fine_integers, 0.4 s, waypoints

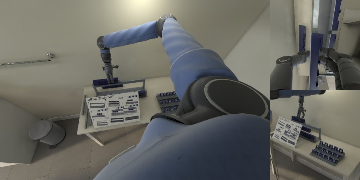R 797 -341 216, 0 3 -100, -85 52 1, 27, tips 0 -25 175, 15 25 178, -15 24 177. Base. Head -41 52. Camera 115 -57 953, 46 -40 -79, -65 -76 0
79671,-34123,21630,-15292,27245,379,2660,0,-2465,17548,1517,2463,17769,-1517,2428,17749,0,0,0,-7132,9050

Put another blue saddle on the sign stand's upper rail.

79630,-34098,20862,-15278,27219,384,1189,0,793,15970,1517,-334,16673,-1517,-165,16657,-4,-3,2,-7105,9050
